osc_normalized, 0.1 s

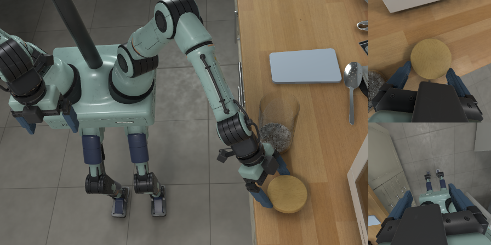R 296 34 257, 0 0 -100, 0 -100 0, 94. L 361 554 35, 27 46 -85, 86 -51 0, 92. Camera 818 424 1021, -56 -9 -82, -2 100 -10

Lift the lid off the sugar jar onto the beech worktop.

[0.000, 0.000, 0.000, 0.000, 0.000, 0.000, -1.00, 0.001, 0.002, -0.016, 0.000, 0.000, 0.000, -0.79]
